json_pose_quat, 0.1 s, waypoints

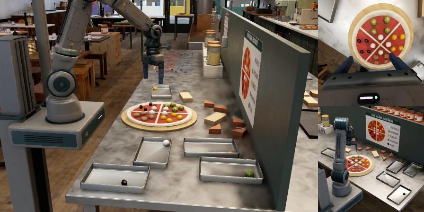R 405 256 180, 0 0 -100, 70 -72 0, 110. Base. Camera 607 -1195 564, -11 94 -34, 99 12 0
{"arm": {"position": [0.405, 0.256, 0.180], "rotation": [0.001, 0.927, 0.376, 0.001], "gripper": 0.110}, "base": [0.000, 0.000, 0.000]}

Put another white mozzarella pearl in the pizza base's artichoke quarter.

{"done": true}
